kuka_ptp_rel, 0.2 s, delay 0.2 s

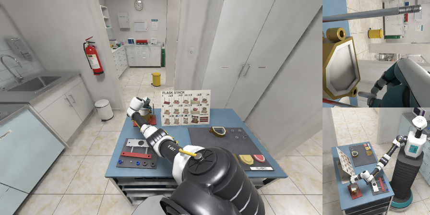R joints 42 19 48 -36 -61 11, 575 -565 999, -27 -63 -73, 90 -43 4, 0, tips 16 37 124, 16 57 125, 7 45 62, -10 43 56, -22 42 51. Torso joints 442. Base. Head -51 38. Camera 48 -72 1558, 50 -61 -62, -77 -63 0

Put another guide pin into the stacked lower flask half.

PTP_REL {A1 0.07, A2 -0.24, A3 -1.83, A4 -1.32, A5 0.85, A6 2.05}
